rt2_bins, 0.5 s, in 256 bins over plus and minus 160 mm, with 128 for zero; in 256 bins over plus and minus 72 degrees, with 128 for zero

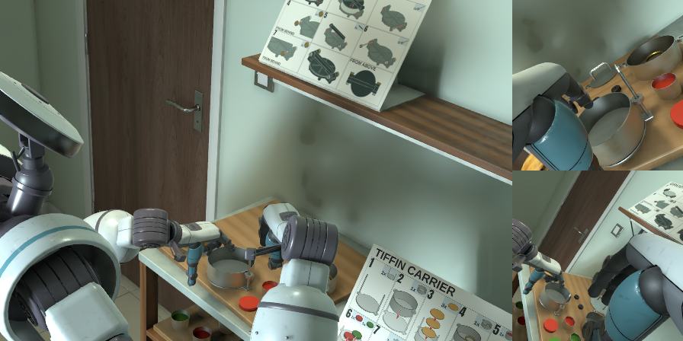R 494 -291 1224, 22 36 -91, 47 77 42, 33, tips 22 31 153, 34 84 154, 9 85 154. L 615 63 939, 34 4 -94, -94 -6 -34, 84, tips 21 13 152, 22 -128 153, 8 -54 94. Base. Camera -379 -1217 2075, 58 66 -47, 77 -63 7

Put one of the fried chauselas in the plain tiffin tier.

0 128 128 128 128 128 128 184 128 128 128 128 128 128 128 128 128 147 176 170 125 141 125 109 128 122 128 127 135 128 128 128 128 128 128 128
